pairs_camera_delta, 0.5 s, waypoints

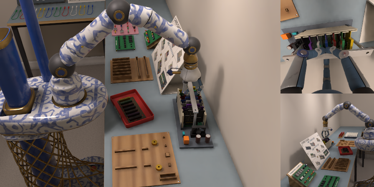R 231 -4 1364, 8 77 63, 59 -55 59, 15, tips 0 -14 143, 7 -2 145, -24 11 147. Base. Camera 1003, -3 -78 -63

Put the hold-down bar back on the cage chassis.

position x=+1 y=+3 z=+1 rotation rx=+0.0 ry=+0.3 rz=+0.3 grip=-15 thumb thumb_x=+0 thumb_y=+3 thumb_z=-2 index index_x=-15 index_y=+0 index_z=-7 middle middle_x=+16 middle_y=-6 middle_z=-6
